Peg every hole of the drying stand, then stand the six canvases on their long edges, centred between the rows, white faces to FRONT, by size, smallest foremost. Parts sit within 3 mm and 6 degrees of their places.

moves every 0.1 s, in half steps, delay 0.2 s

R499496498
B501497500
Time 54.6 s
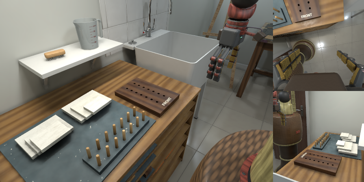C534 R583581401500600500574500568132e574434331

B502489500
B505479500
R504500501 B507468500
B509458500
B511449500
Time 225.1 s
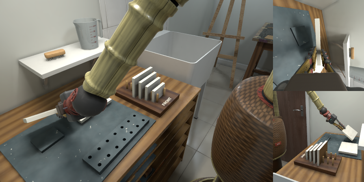C534 R431601373443558558476421556015e542483342

R549470543477554516500
R549470545477554516500
R549474545477552516500
R548476547477552516500
R546476548478554518500
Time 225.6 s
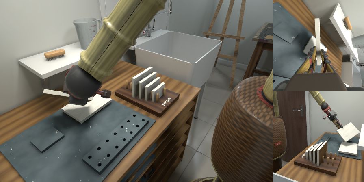C534 R443594384465565567518434573015e544477345

R546476548478554518500
R548478549477552516500
R548478547477552516500
R546480548477552516500
R546480550477552516500
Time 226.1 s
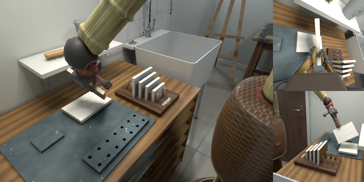C534 R455589397486576564561456566015e547471352

R546482550477552516500
R546484550479552516500
R544484550479552516500
R544482548477552516500
R544484548477552516500
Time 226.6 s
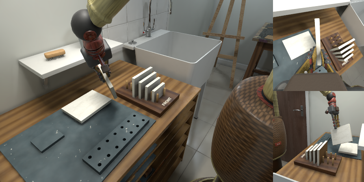C534 R466586410501587549591478536015e551465362

R544486550479552516500
R542486551479550516500
R542486549480550518500
R544488548480550518500
R544490550479550516500
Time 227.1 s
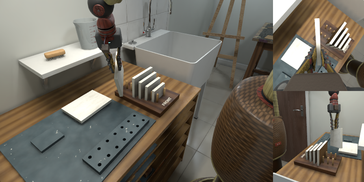C534 R477583424506596527600497492015e557461373

R543490553477550516500
R543490555477550516500
R549494559481544513500
R550496563486536510500
R543502553491524506500
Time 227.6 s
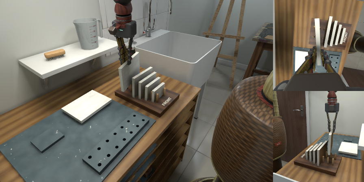C534 R488582438499600506586504449015e565459385

R530506535
R517506516502502499500
Re496516507
R502496499500500500500
hold
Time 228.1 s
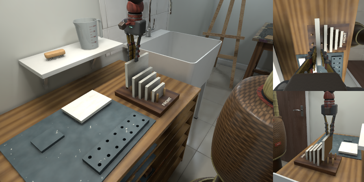C534 R495584447497600502579504439015e568460390

hold
hold
hold
R506502498
R506508498
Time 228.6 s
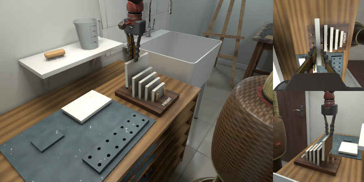C534 R494584447496600502579504439015e568460390

R506514498
R504516499
R502522499
R502530501
R502536499
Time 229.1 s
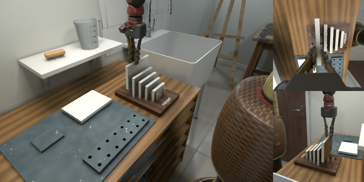C534 R495589447496600501579504439015e567462391

R504536499
R504528499
R504518499
R502506499
hold
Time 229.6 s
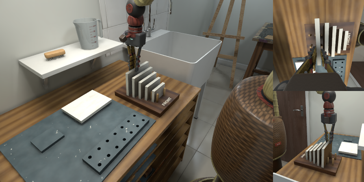C534 R495598447497600501579504439015e564466393

hold
R504498499500500500510
hold
hold
hold
hold
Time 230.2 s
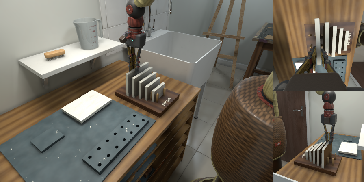C534 R495598447497600502579504439017e564466393

hold
R502492501500500500512
R502476499
R499460498502498499500
R490452484508486490500
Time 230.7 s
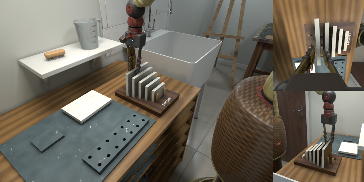C534 R495597447497600502579503439036e564465393

R479456468513470480500
R472472464521458472500
R472490464525450469500
R474500465525446469500
R475502469525444469500
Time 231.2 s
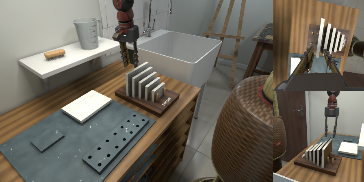C534 R489589440512598518593495464037e558464384

R477506469525442469500
R477508469523442471500
R477512469522440473500
R475512469520440474500
R475514469518440475500
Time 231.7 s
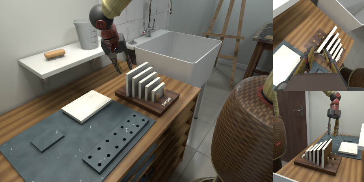C534 R482591431520585548595470513037e549468373

R476516471518440475500
R478520473518438475500
R478520473517438477500
R478522471515438477500
R478522473513436478500
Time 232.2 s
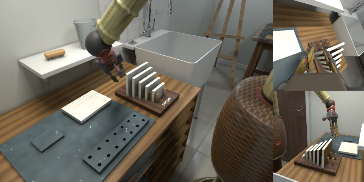C534 R475596424505572569565445552037e545473363

R481526474511436478500
R481526474511436480500
R481528476511436480500
R484530477509436479500
R484532479507434480500
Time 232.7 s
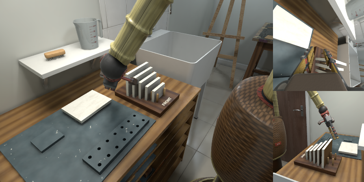C534 R468604416477565572515429569037e548475359

R487534481507434481500
R487536483507436481500
R490538484506436482500
R493540487504442482500
R497542488502450485500
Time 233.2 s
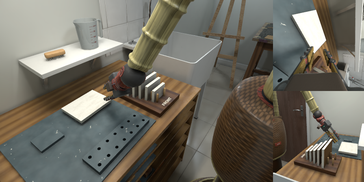C534 R463614411450567555462426556037e554480363

R498540492502466491500
R501536498501480496500
R502520499
hold
hold
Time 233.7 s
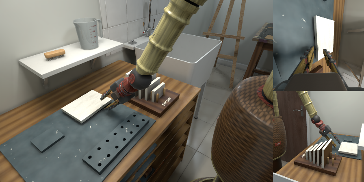C534 R462625409443571541442429541037e556487367

R504496501
R502498501
R496504507
R489512511
R485516514
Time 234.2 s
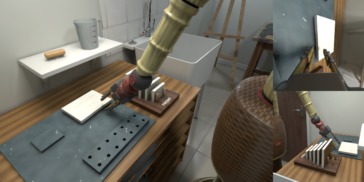C534 R462625410442571541442429541037e556488367

R485516514500498500500
R485512512
R487510512
R489504511
R490498509
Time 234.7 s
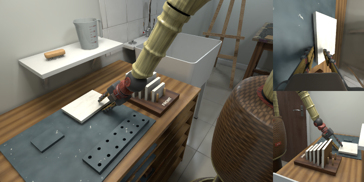C534 R457630413442571541442429540037e552493370

hold
R501494502
R502494501500500500474
hold
hold
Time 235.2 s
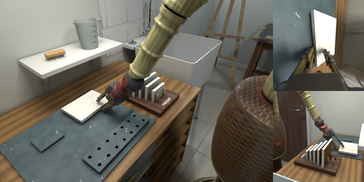C534 R455631414442571541442429540037e551494370

hold
hold
hold
hold
hold
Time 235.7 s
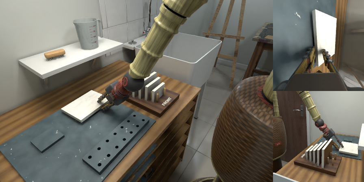C534 R456631414443571541442430541026e551494370

hold
hold
R504498499500500500500
R506490498501500504500
R508480498504500507500
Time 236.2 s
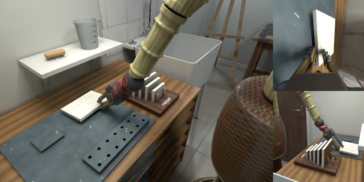C534 R455630414442570541443429540024e551494370

R506470498504500507500e507494496
R502462501504500509500
R493456506506500509500
R491456506506500509500
R488456509504500509500
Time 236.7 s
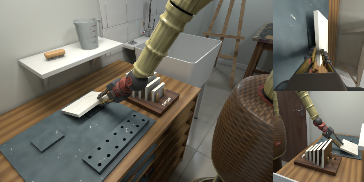C534 R455623415437563544448423536018e555492368

R489458511504500507491
R490462509503500505492
R493466506503500505492
R501478502
hold
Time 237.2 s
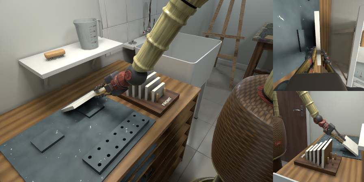C534 R452613417433558547452419533016e558488368

Re470492506
hold
hold
Re482500503
hold
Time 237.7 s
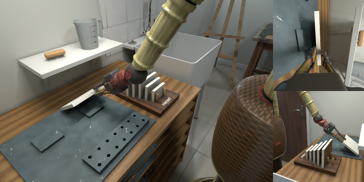C534 R452613417433558547453418533015e557487368

hold
hold
R514484490501502502500
R530470480499506502500
R542458470493516506500
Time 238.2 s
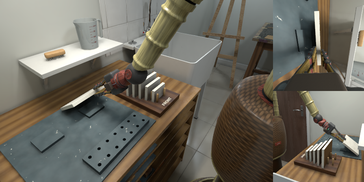C534 R453612416433557547453418533015e557486368

R545454467487530512500
R542456472483542515500
R537462476479548516500
R532466479477550516500
R530464480477550516500
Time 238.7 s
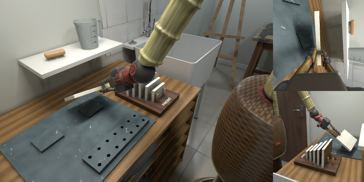C534 R463601409443558558474420554015e561475360

R530460480479550516500
R530460482479552516500
R527458485478552518500
R523458486478550518500
R520454489479550516500
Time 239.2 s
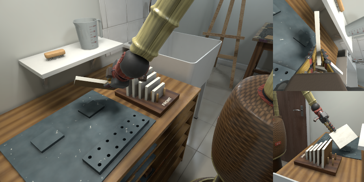C534 R471592404464564568515432572015e561466354

R519452493479550516500
R513450501478552518500
R506452509478552518500
R498456517479550516500
R494462524479550516500
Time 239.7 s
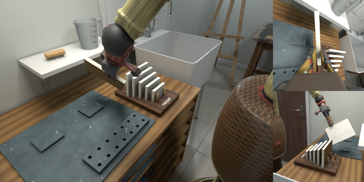C534 R474581403485574566557452567015e562458354

R490468534480550518500
R489472538480550518500
R490478542480550518500
R491484544480550518500
R493490543480548518500
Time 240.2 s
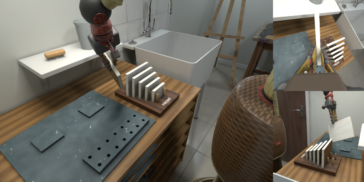C534 R471574412502585552588474539015e557456361

R497492544482548517500
R500494546482548517500
R504496547480548518500
R508500545480548518500
R510500545481550515500
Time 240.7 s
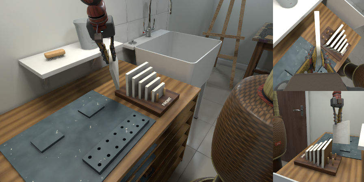C534 R470573424508594532600492499015e553458373

R514502544481550515500
R518504543480548518500
R527508547480548518500
R538510550481546515500
R552512556487534512500
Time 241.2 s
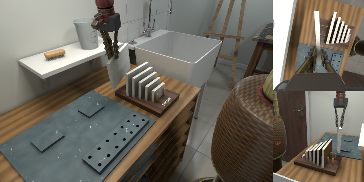C534 R473575436503599510589502455015e555460385

R561514558493520506500
R555512545497510503500
R541506529
R522500513
hold
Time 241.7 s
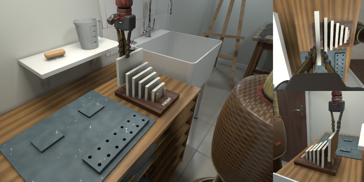C534 R485579449497600502579503439015e562460392

R504498499501500498500
hold
hold
R504500499
R506508498
